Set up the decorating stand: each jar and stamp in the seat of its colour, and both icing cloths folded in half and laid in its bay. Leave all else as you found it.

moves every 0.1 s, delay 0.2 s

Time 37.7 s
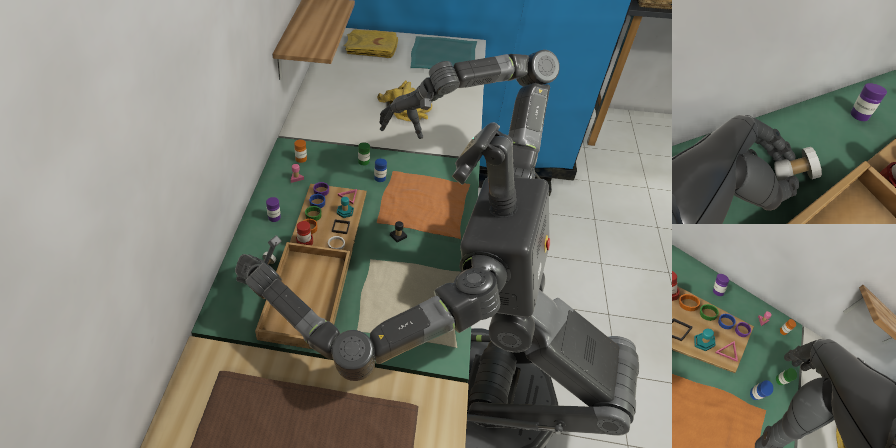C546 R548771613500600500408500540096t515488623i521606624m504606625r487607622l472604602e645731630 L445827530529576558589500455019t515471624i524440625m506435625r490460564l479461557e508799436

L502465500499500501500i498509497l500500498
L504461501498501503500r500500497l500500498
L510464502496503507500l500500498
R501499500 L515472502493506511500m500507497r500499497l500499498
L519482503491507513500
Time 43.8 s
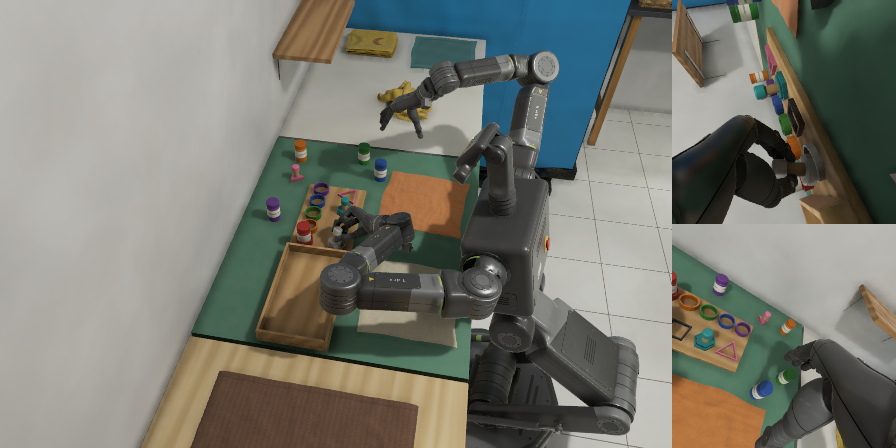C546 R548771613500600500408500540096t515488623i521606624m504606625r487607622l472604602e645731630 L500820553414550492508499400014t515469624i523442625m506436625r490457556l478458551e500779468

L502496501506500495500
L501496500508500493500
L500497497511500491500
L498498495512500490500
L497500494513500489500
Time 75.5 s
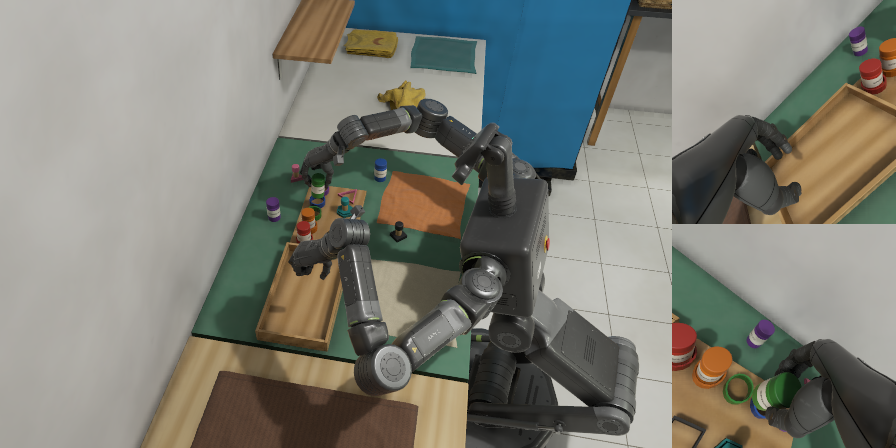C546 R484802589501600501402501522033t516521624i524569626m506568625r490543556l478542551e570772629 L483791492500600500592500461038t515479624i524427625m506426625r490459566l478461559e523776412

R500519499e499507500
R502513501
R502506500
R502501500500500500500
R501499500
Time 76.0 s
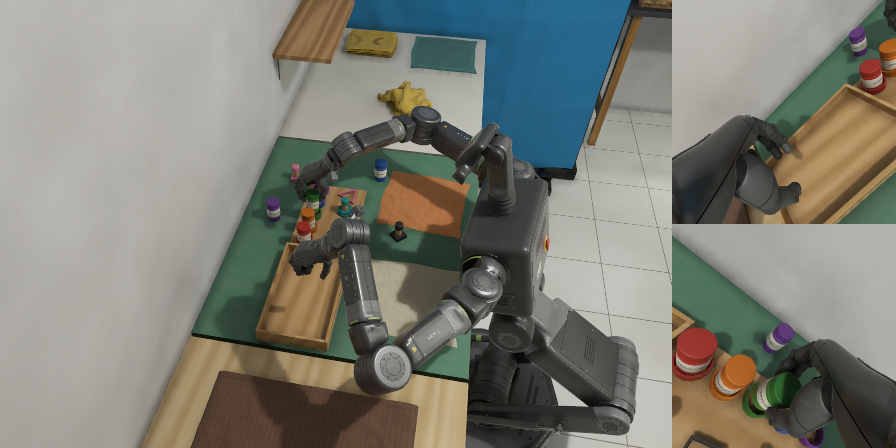C546 R480811584500600500402500521032t516521624i524569626m506567625r490543556l478542551e567776626 L484790492500600500592500461038t515479624i524427625m506426625r490459566l478461559e523776412

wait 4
R502498501
hold
hold
R501499501
hold
hold
R502502501
R502506501
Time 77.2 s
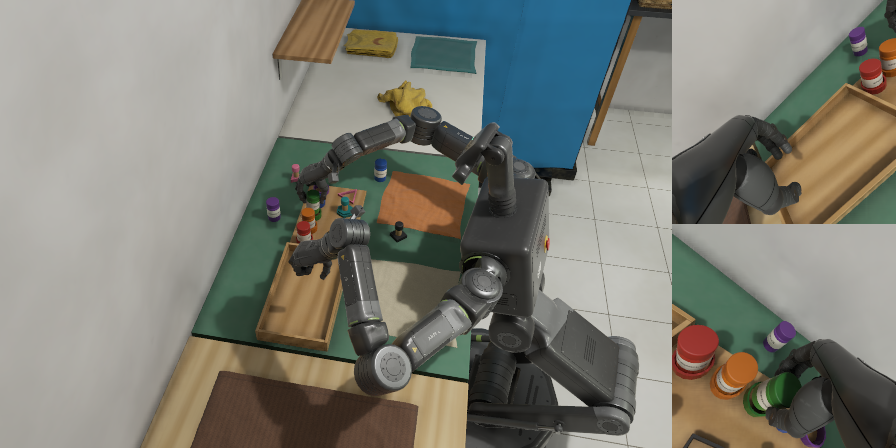C546 R481812584500600500402500521032t516521624i524569626m506567625r490543556l478542551e567776627 L484791492500600500592500461038t515479624i524427625m506426625r490459566l478461559e523776412

R502509500
R502510500
R502508501
R501506501t500518496i498489497
R501503501
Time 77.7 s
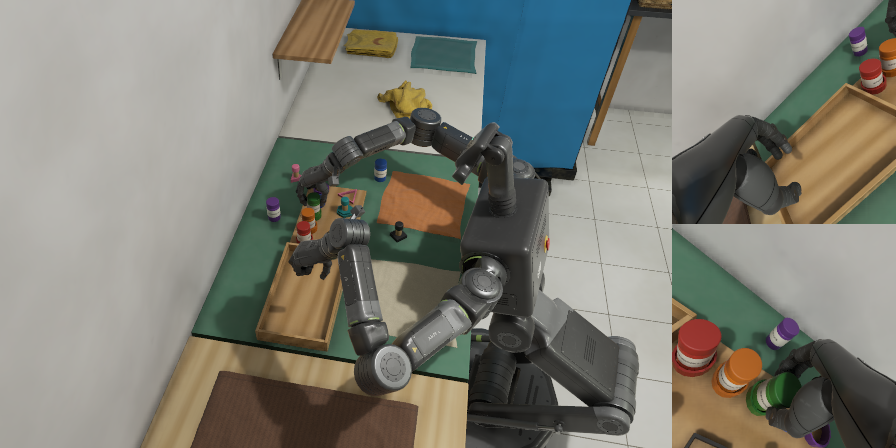C546 R481815584500600500402500521032t516521624i524569626m506567625r490543556l478542551e567778627 L484791492500600500592500461038t515479624i524427625m506426625r490459566l478461559e523776412

hold
hold
hold
Rt501509499i499495499m500496499
Rt501500500i500499500m500499500
Rt500499500i500501500m500501500
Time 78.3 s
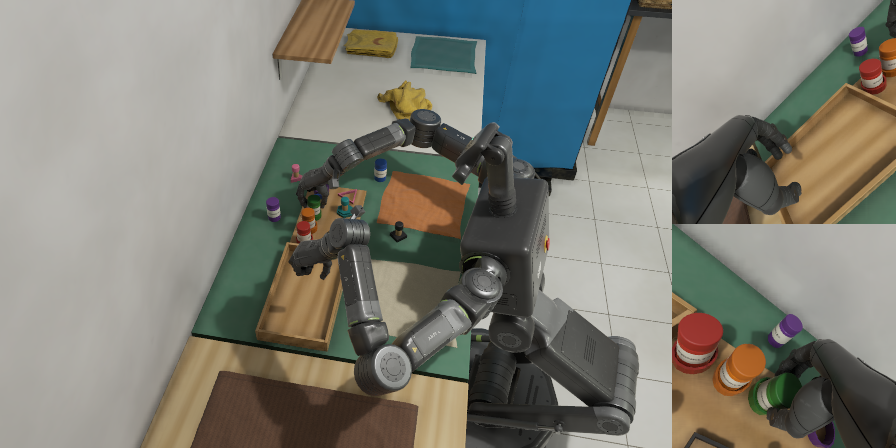C546 R481818584500600500402500521032t514521624i524569625m506568625r490543556l478542551e568780627 L484791492500600500592500461038t515479624i524427625m506426625r490459566l478461559e523776412

Rt500499500i500502500m500502500
Rt500499500i500502500m500503500
Rt500498500i500503500m500503500
Rt500493500i500508500m500510500r500498504l500499503
Rt500491500i500511500m500513500
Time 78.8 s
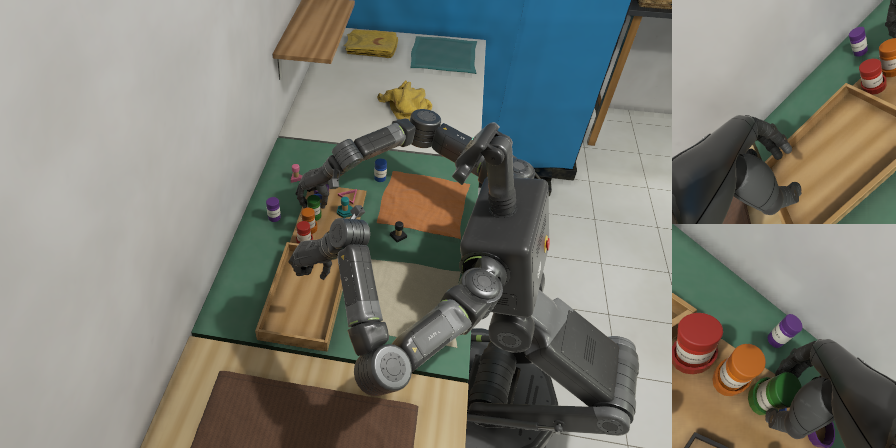C546 R481818584500600500402500521038t515518625i524572626m506570626r490543556l478542551e568780627 L484791492500600500592500461038t515479624i524427625m506426625r490459566l478461559e523776412

Rt500494500r500498507l501498506
Rr500500504l500500503
Rr500500504l500500503
Rl500500502
Rr500500502
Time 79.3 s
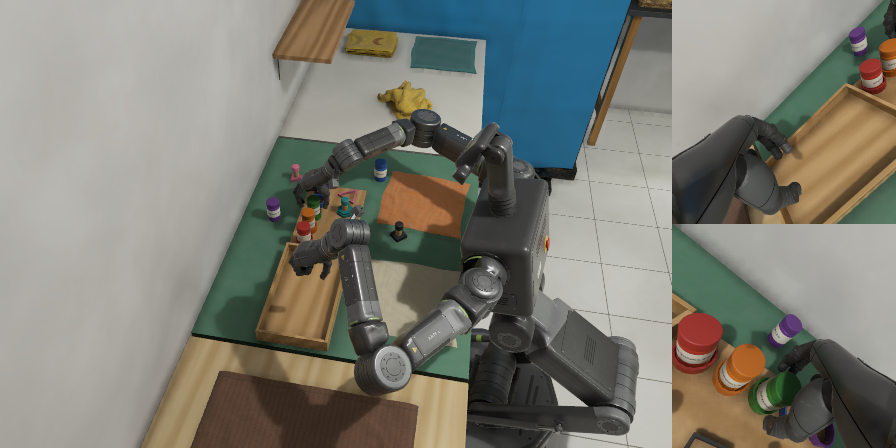C546 R481818584500600500402500521058t515510625i524583626m506584626r490541563l478540556e568780627 L484791492500600500592500461038t515479624i524427625m506426625r490459566l478461559e523776412

Rr500500502
Rl501500501
Rr500499501
hold
Rl500499501
hold
R501498500
R501493500
R501485500
R502475501
R505468503
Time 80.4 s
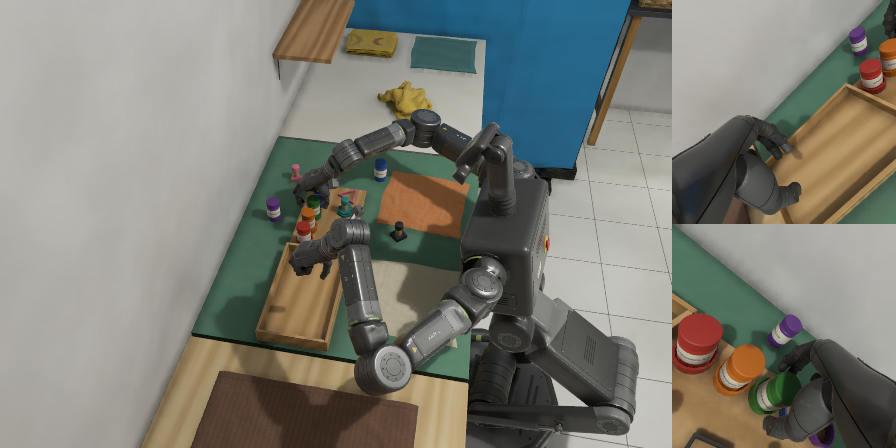C546 R481817584500600500402500521058t515510625i524583626m506584626r490540566l478539560e567779627 L484791492500600500592500461038t515479624i524427625m506426625r490459566l478461559e523776412

R514468511500501500500
R524474521e519487517
R533484529500502500500
R537493533500502500500
R539498533500502500500
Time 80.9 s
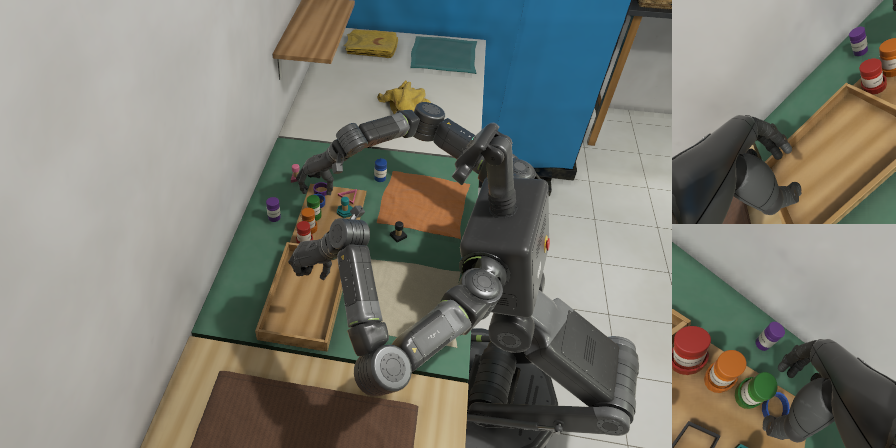C546 R485804587500600500402500522058t515510625i524583626m506584626r490540566l478539560e571773630 L483791492500600500592500461038t515479624i524427625m506426625r490459566l478461559e523776412

R539499533500502500500
R538499533500502500500
R538499533500502499500e541502521
R538499533500502499500e543502519
R539498533500502500500e545504517
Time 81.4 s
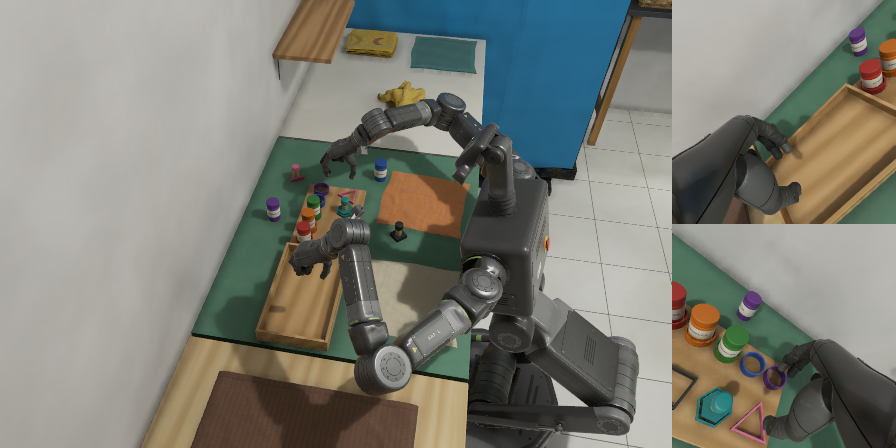C546 R503803603499600500403499526058t515510625i524583626m506584626r490540566l478539560e589775643 L484791492500600500592500461038t515479624i524427625m506426625r490459566l478461559e523776412

R539500533500502500500e544507514
R539500533500502499500e546505512
R538499533500502499500
R537501532500502500500
R531510526500502500500
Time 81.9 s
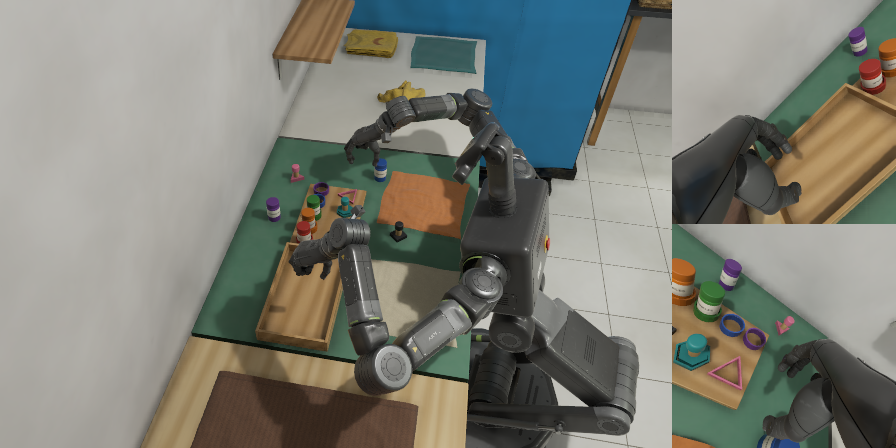C546 R522803619500600500404500529058t515510625i524583626m506584626r490540566l478539560e611777651 L484791492500600500592500461038t515479624i524427625m506426625r490459566l478461559e523776412

R524521520
R514528511
R506530504
R501527500
R500522500
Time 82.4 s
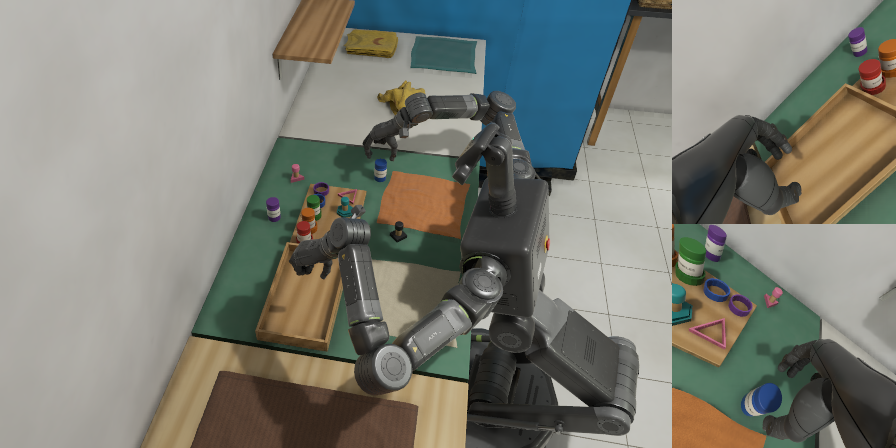C546 R536810631500600500405500531058t515510625i524583626m506584626r490540566l478539560e630781652 L484790492500600500592500461038t515479624i524427625m506426625r490459566l478461559e522776412

R500515499
R501510499
R501505499
hold
hold
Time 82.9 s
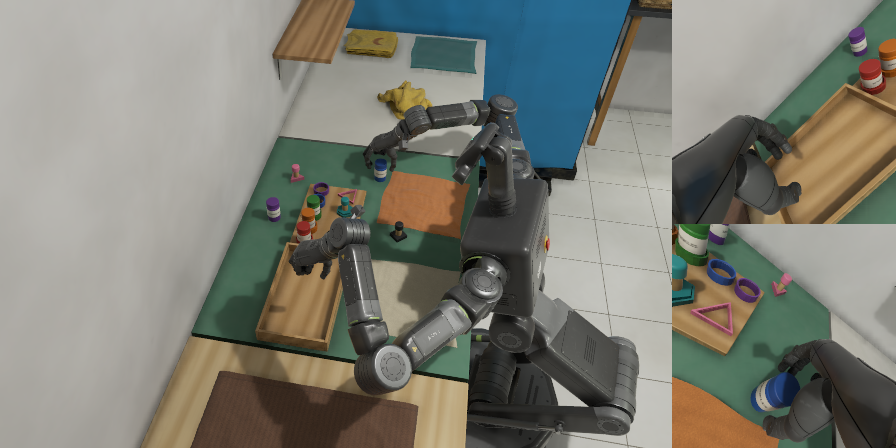C546 R536820631500600500405500531058t515510625i524583626m506584626r490540566l478539560e632784652 L484790492500600500592500461038t515479624i524427625m506426625r490459566l478461559e522776412

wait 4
R500498499
hold
hold
hold
Rt500504500i500495500m500494500
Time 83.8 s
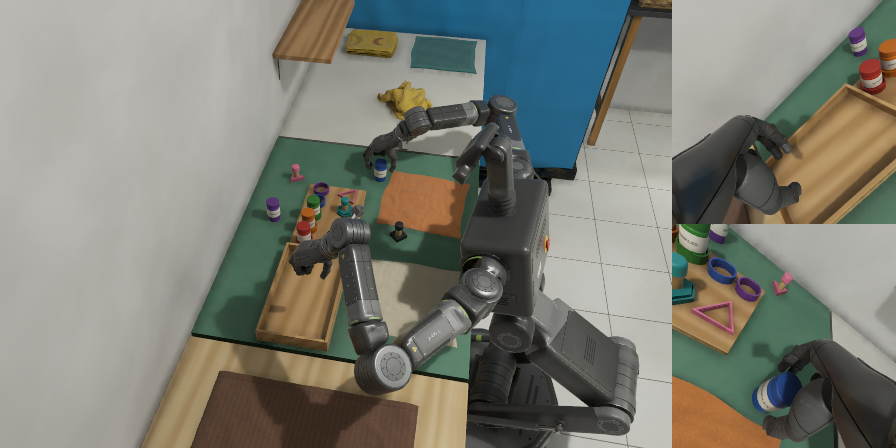C546 R535821631500600500405500531058t515510625i524583626m506584626r490540566l478539560e632784652 L484790492500600500592500461038t515479624i524427625m506426625r490459566l478461559e522776412

hold
Rt500504500m500494500
Rt500504500i500494500m500494500
Rt500504500i500494500m500494500
Rt500504500i500494500m500494500
Rt500504500i500493500m501494500
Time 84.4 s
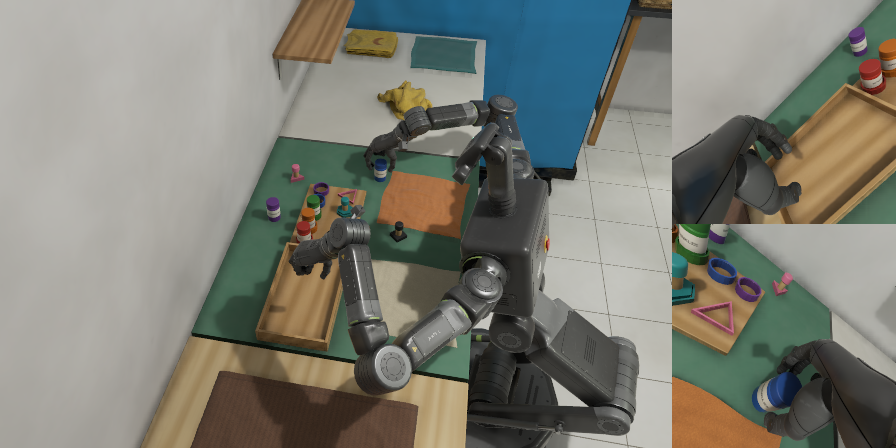C546 R535821631500600500405500531047t515514625i524577626m506577626r490540566l478539560e632784652 L484790492500600500592500461038t515479624i524427625m506426625r490459566l478461559e522776412

Rt500505500i500493500m501494500
Rt500505499i500493499m500494499
Rt500502499i499497499m500498499
Rt501509498i499496498m500496498r500500499l501500499
Rt502516497i499493498m500494497r500500497l501500497
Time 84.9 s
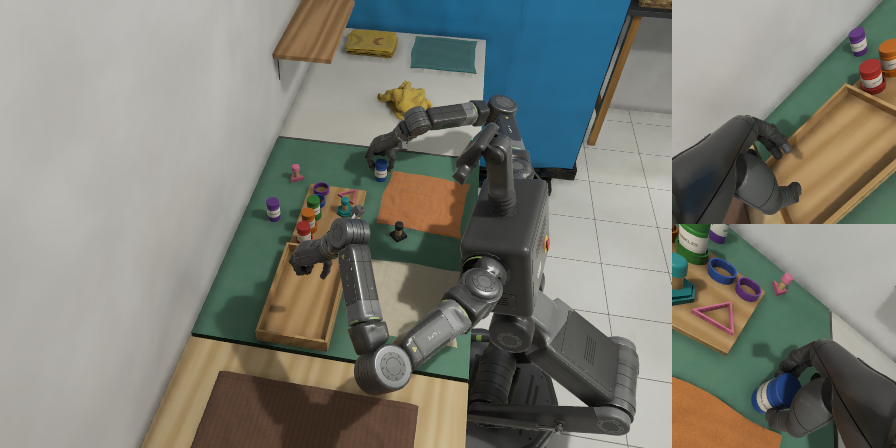C546 R535821631500600500405500531035t515519625i524569626m507569626r490540566l478539560e632784652 L484790492500600500592500461038t515479624i524427625m506426625r490459566l478461559e522776412

Rt502520496i499491498m499492497
Rr500500497l501500497
Rr500500497l501501497
hold
Rr500500497l500500498
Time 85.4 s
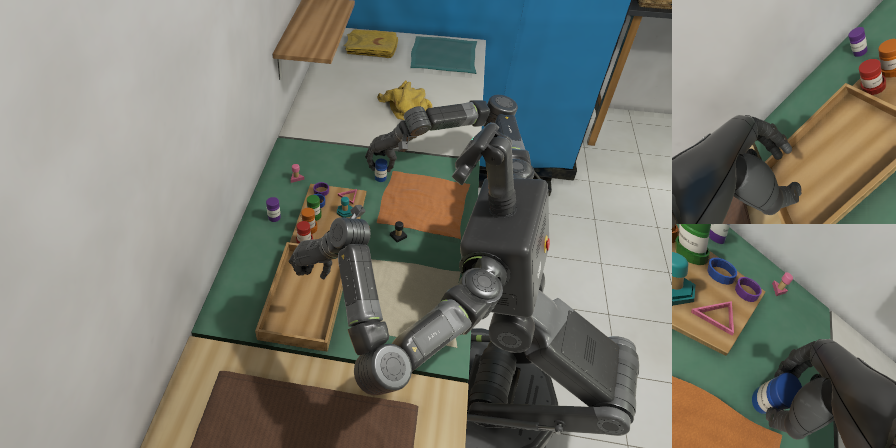C546 R535821631500600500405500531033t515520624i524568625m506567625r490540563l479539557e632784652 L484790492500600500592500461038t515479624i524427625m506426625r490459566l478461559e522776412

Rr500500497l500500498
hold
R501498500
R501493500t501518497r500501498l500501499
R501485500
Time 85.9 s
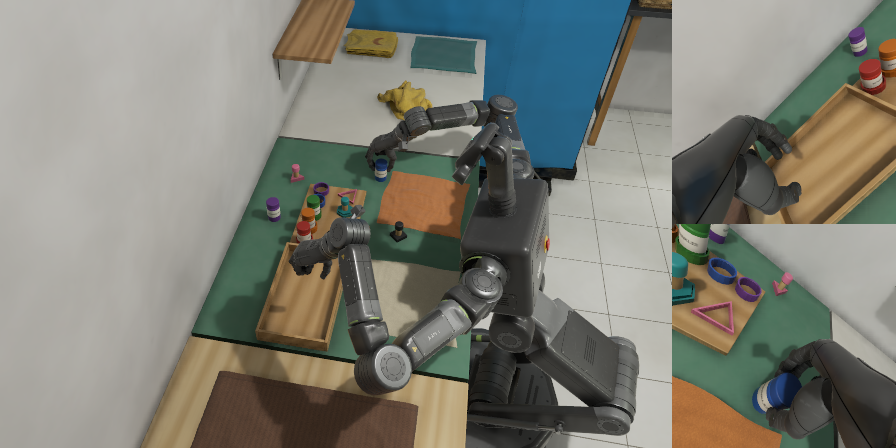C546 R535821631500600500405500531032t515520624i524568625m506567625r490540559l479540553e632784652 L484790492500600500592500461038t515479624i524427625m506426625r490459566l478461559e522776412

R500474499
R499466498t501518496r499501499l500501499e492489500
R493460494e483487500
R486460490500499500500e474484499
R473472482i499490498r500502499
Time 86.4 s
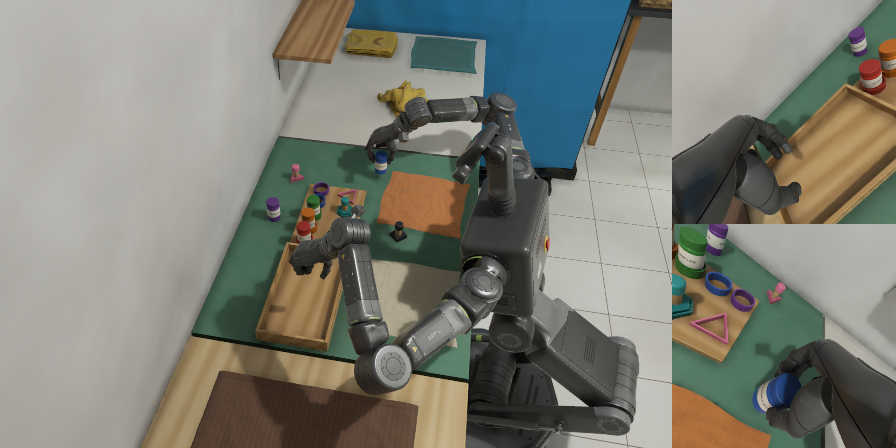C546 R535812631500600500405500531032t515520625i524568625m506567625r490541557l478541552e630782652 L484790492500600500592500461038t515479624i524427625m506426625r490459566l478461559e522776412

R464486477500498500500
R458497472500498500500
R458499472500497500500
R458499472
R459499473500498501500
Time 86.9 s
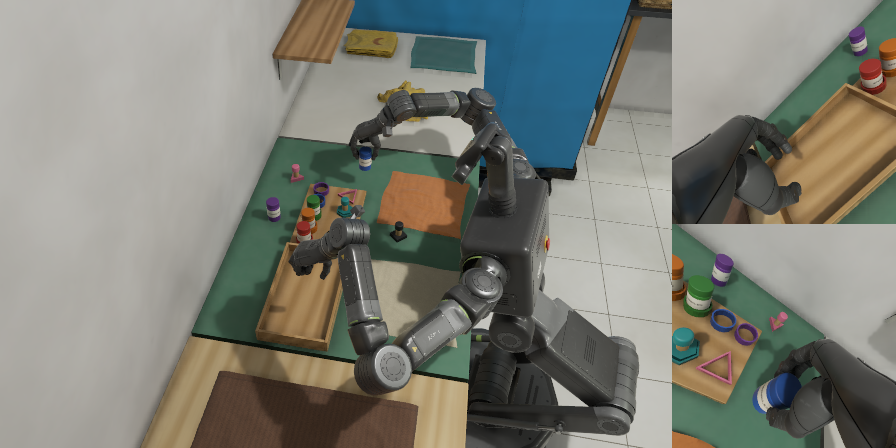C546 R519801621500600500404500529032t515520625i524568626m506567625r490543556l478541551e612777651 L483791492500600500592500461038t515479624i524427625m506426625r490459566l478461559e522776412

R459499473500498501500
R459499473501497501500e459493480
R459498473
R459499473500497501500
R463505476
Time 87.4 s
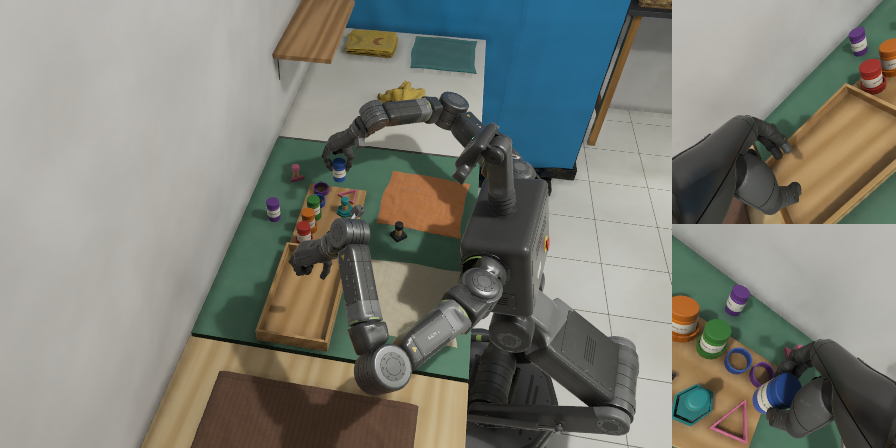C546 R498802608501600500403500524032t515520625i524568626m506567625r490543556l478541551e590775643 L484791492500600500592500461038t515479624i524427625m506426625r490459566l478461559e523776412

R469511479500498500500
R481518487
R493521495
R500519500
R502513501
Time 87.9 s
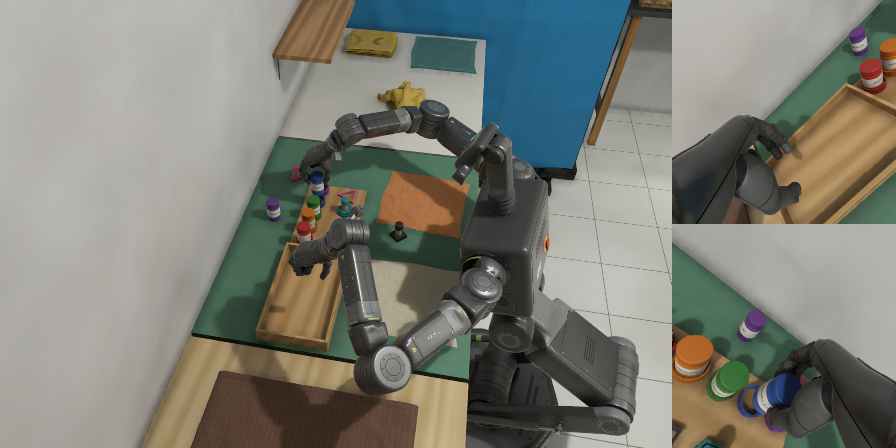C546 R483807598501600501402501522032t515520625i524568626m506567625r490543556l478541551e574775633 L483791492500600500592500461038t515479624i524427625m506426625r490459566l478461559e523776412

R501506500500500501500
R501502500
hold
hold
hold
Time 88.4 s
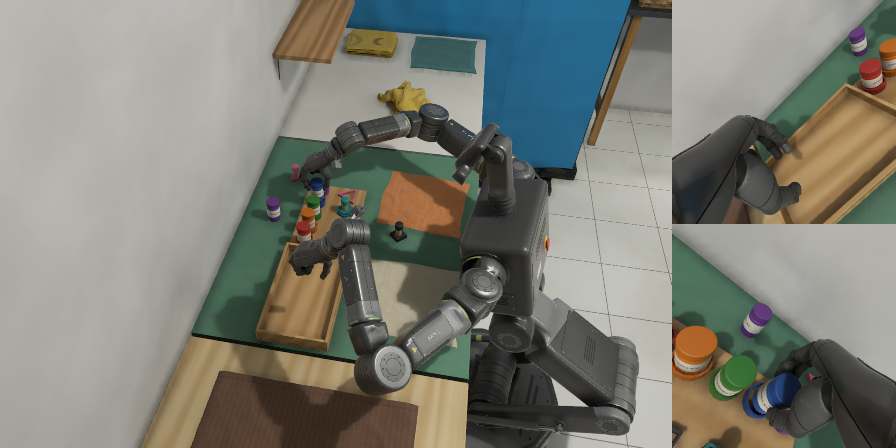C546 R483812598500600500402500522032t515520625i524568626m506567625r490543556l478541551e574778633 L484791492500600500592500461038t515479624i524427625m506426625r490459566l478461559e523776412

hold
R502498501
hold
Rt501518496i498490497m501493498
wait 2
R500502499
R500506498
R500510499
R501510500
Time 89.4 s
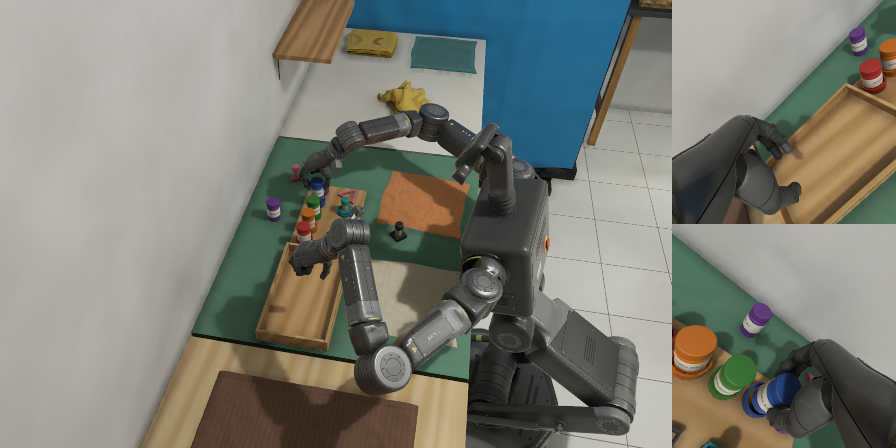C546 R483812598500600501402500522032t514520624i524568626m507568626r490543556l478541551e574778633 L484791492500600500592500461038t515479624i524427625m506426625r490459566l478461559e523776412

R501509500
R502507500
Re500499500
R501500501
hold
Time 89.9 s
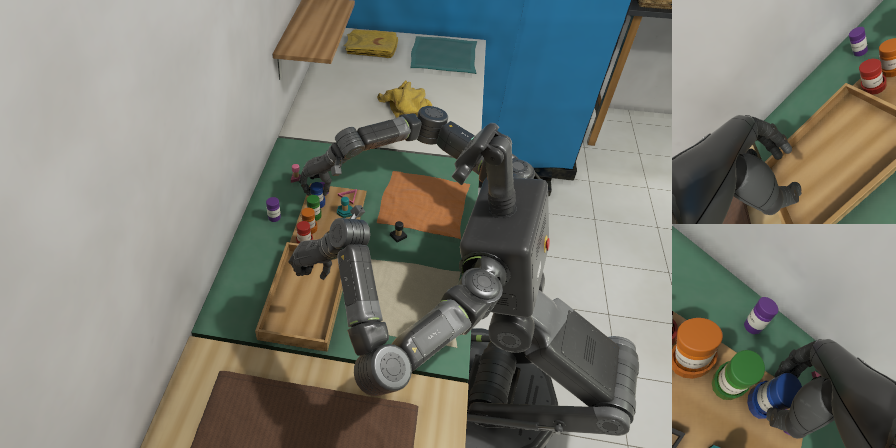C546 R483817598500600500402500522032t514520624i524568626m507568626r490543556l478541551e574781633 L484791492500600500592500461038t515479624i524427625m506426625r490459566l478461559e523776412

hold
hold
Rt501509499i499495499m500496499
Rt500501500i500499500m500499500
Rt500499500i500501500m500501500
Rt500499500i500502500m500502500
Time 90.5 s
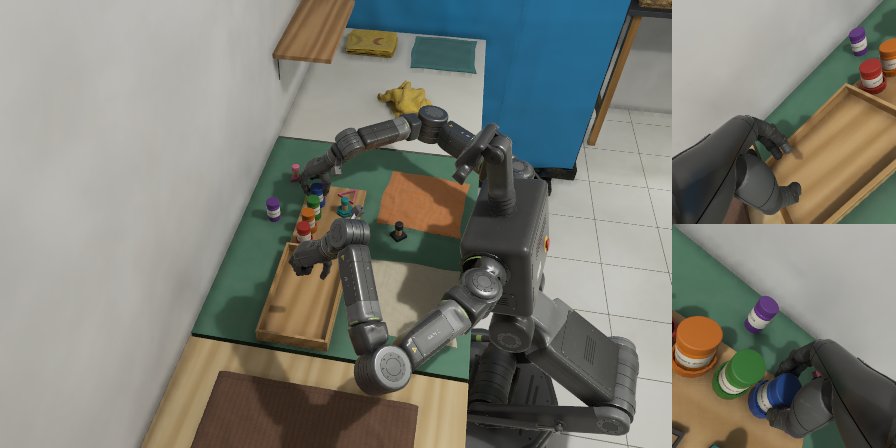C546 R483818598500600501402500522033t514520625i524568626m507568626r490543556l478541551e574780633 L484791492500600500592500461038t515479624i524427625m506426625r490459566l478461559e523776412

Rt500499500i500502500m500503500
Rt500498500i500503500m500503500
Rt500493500i500509500m500509500r500498504l500500502
Rt501490500i500512500m500512500r500499504l500499503
Rt501494499m499510499r500498507l501497504
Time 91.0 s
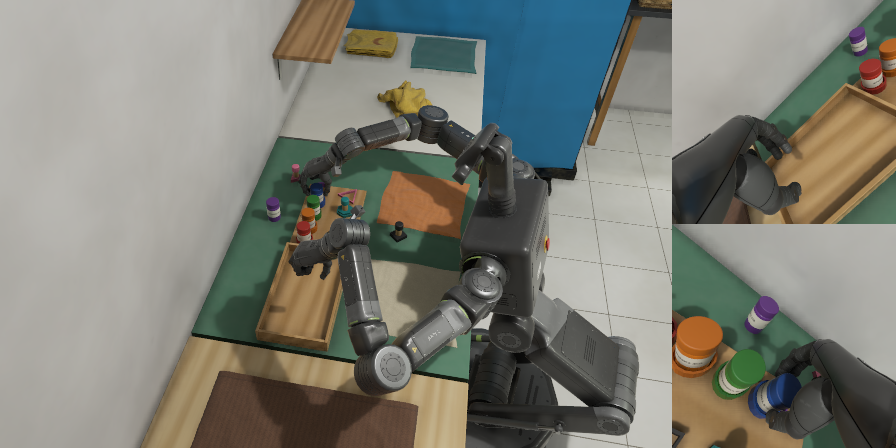C546 R483817598500600500402500522040t514517625i524572626m507572626r490543556l478541551e574780633 L484791492500600500592500461038t515479624i524427625m506426625r490459566l478461559e523776412

Rl501498505
Rt500501500r500500504l500500503
Rr500500502l500500503
Rr500500502
hold
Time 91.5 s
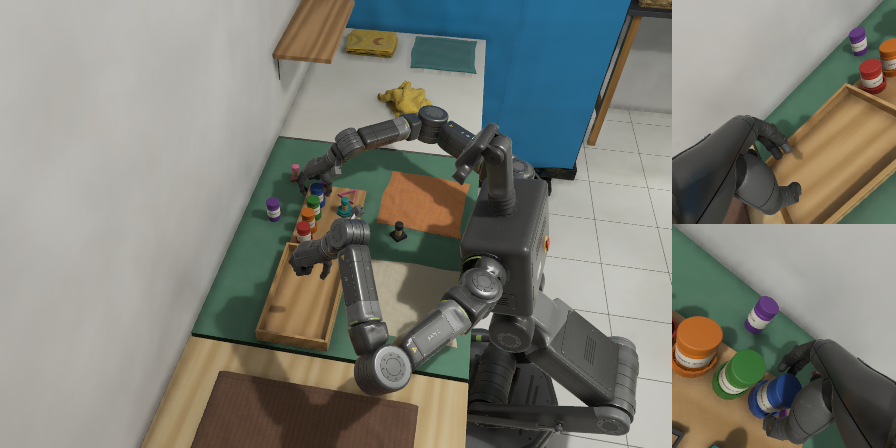C546 R483817598500600500402500522058t515510624i524583626m506583625r490541564l478539557e574780633 L484791492500600500592500461038t515479624i524427625m506426625r490459566l478461559e523776412

Rr500500502l501500501
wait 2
R502494500
R502487500
R501477500
R499471500
R490469496
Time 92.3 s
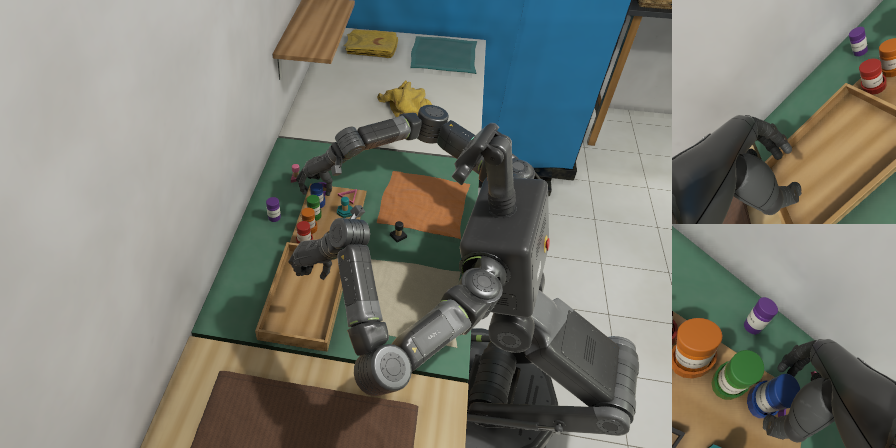C546 R483816598500600501402500522057t515511625i524583626m506583625r490541566l479539559e574780633 L483791492500600500592500461038t515479624i524427625m506426625r490459566l478461559e523776412

R480472492
R468481487
R462491485
R459498483
R458499484500500501500e471495456
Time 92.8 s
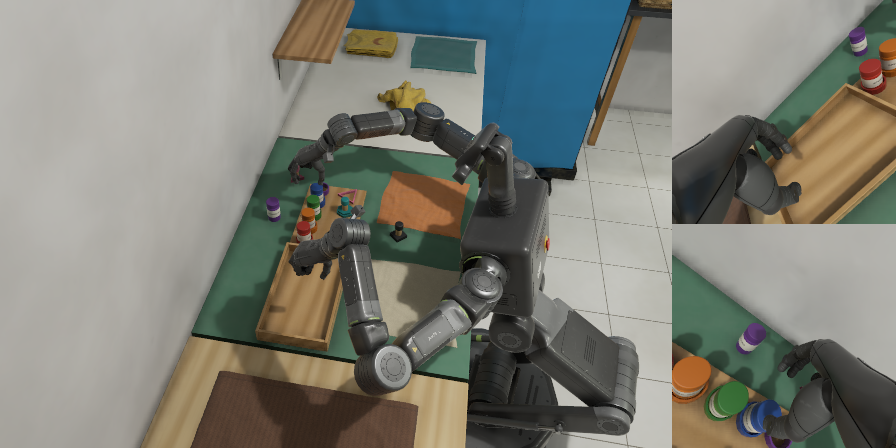C546 R477804596500600500402500522057t515511625i524583626m506583625r490541566l479539559e567774626 L484790492500600500592500461038t515479624i524427625m506426625r490459566l478461559e523776412

R458501484e471495451
R461504485500500501500
R471516488
R482524493
R493529498
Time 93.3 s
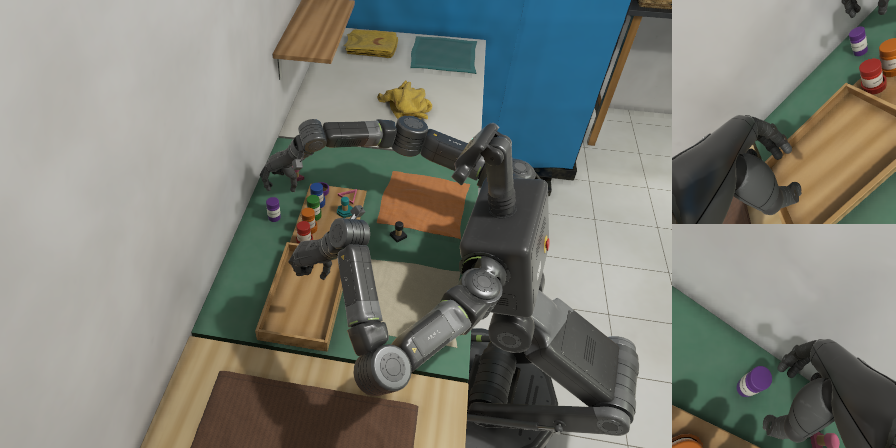C546 R455804587501600500402501521057t515511625i524583626m506583625r490541566l479539559e553772604 L484791492500600500592500461038t515479624i524427625m506426625r490459566l478461559e523776412

R498527500
R501523500
R501519500
R502514500
R502509501
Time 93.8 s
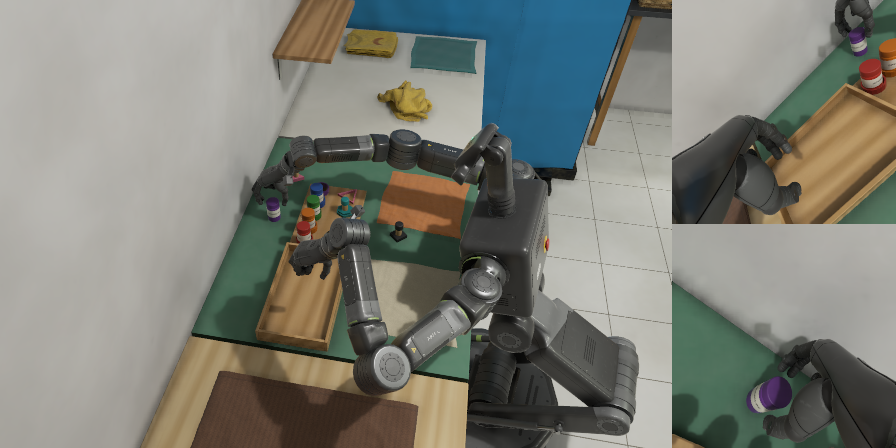C546 R449816585500600500402500521057t515511625i524583626m506583625r490541566l479539559e550778599 L484791492500600500592500461038t515479624i524427625m506426625r490459566l478461559e522776412

R502504501
hold
hold
Rt500502500i499498500m500498501
Rt500505500i499495500m500495501
Rm500495500
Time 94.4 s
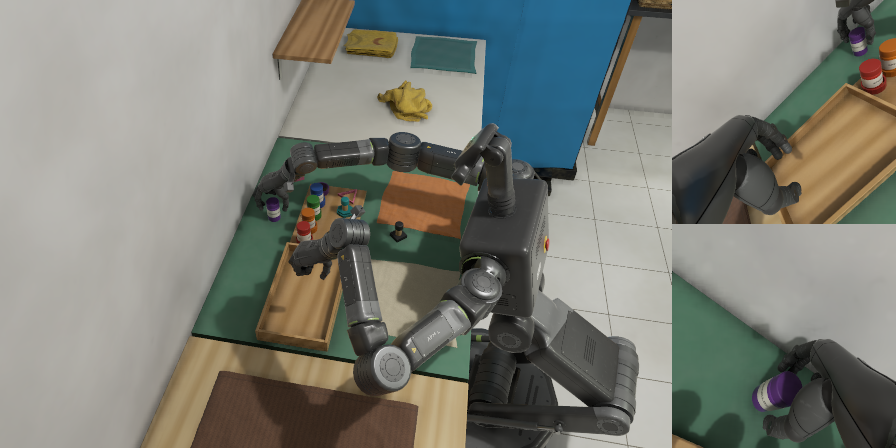C546 R449821585500600500402500521057t515511625i524583626m506583625r490541566l479539559e550781600 L484791492500600500592500461038t515479624i524427625m506426625r490459566l478461559e522776412

Rt500504500i500495500m500494500
Rt500504500i500494500m500494500
Rt500504500i500494500m500495500
Rt500504500i500494500m500494500
Rt500504500i500493500m500494500
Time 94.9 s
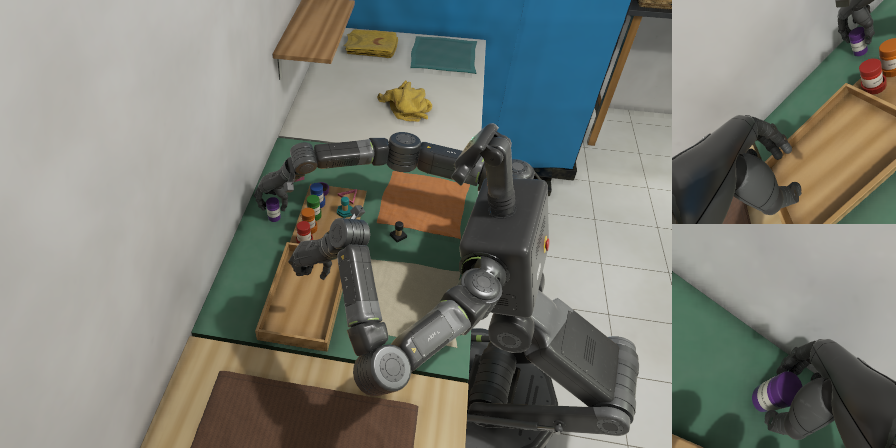C546 R449821585500600500402500521045t515516625i523576626m506576626r490541566l479539559e550781600 L484791492500600500592500461038t515479624i524427625m506426625r490459566l478461559e522776412

Rt500505500i500493500m500494500
Rt500500499i500499500m500494500
Rt500503499i500497499m500499499
Rt501510498i500494498m500497498r500500499l500500499
Rt501517497i499491498m500495497r500500497l500500497
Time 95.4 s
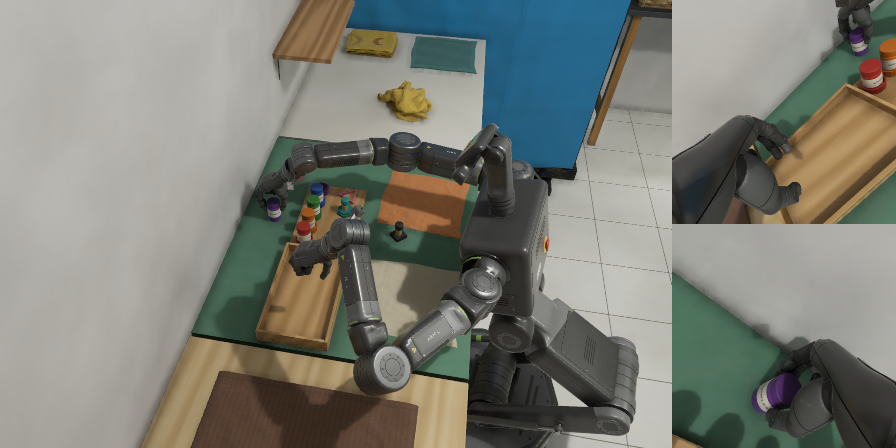C546 R449821585500600500402500521035t515518625i524569626m506568626r490541566l479539559e550781600 L484791492500600500592500461038t515479624i524427625m506426625r490459566l478461559e522776412

Rt502518497i499491498m500493498
Rr500500497
Rr500500497l501501498
Rt502517497i498490498l501501498
Rm500493497r500500497l501501498
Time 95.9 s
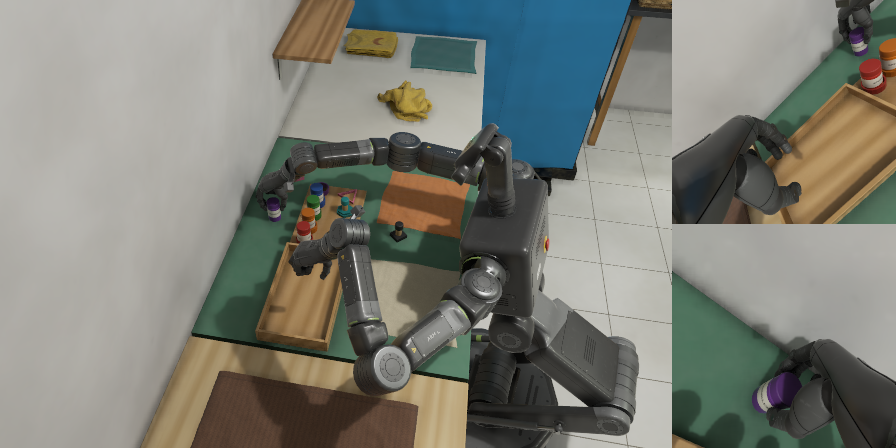C546 R449821585500600500402500521033t515520624i524568626m506568625r490541563l479539556e550781600 L484791492500600500592500461038t515479624i524427625m506426625r490459566l478461559e522776412

Rt502518496r500500497l500500498
Rm500492497l500500498
R502496500i499489497r500501497l500500498
R502490500
R501480500
R501471501r499501499l500501499
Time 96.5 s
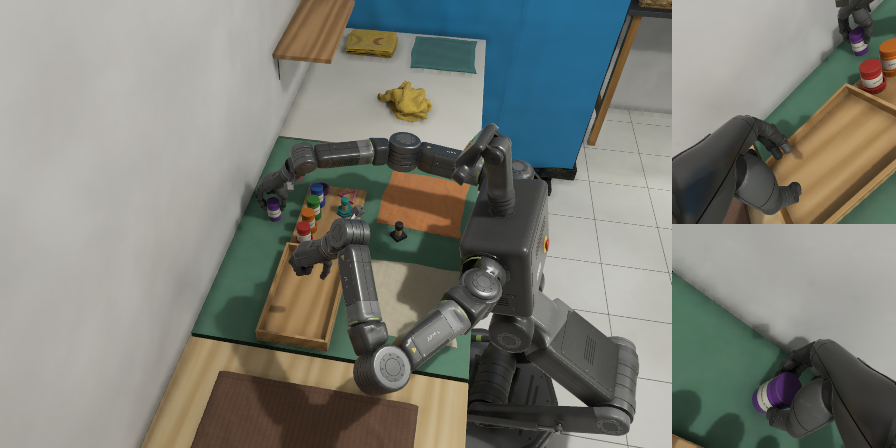C546 R449821585500600500402500521032t515520624i524568626m506568625r490541558l479540553e550781600 L484791492500600500592500461038t515479624i524427625m506426625r490459566l478461559e522776412

R505465505
R511462513e506480508
R518469524e512484523
R524481533
R528494539
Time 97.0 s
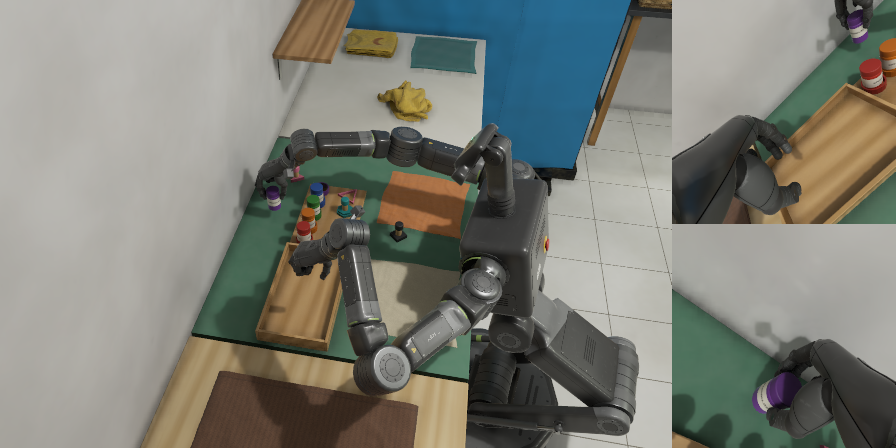C546 R451808586500600500402500521032t515520624i524568626m507568625r490542557l478541551e550774600 L483791492500600500592500461038t515479624i524427625m506426625r490459566l478461559e523776412

R529498541
R530498541
R530498539e526503535
R534498533e530503535
R540499522e533503534
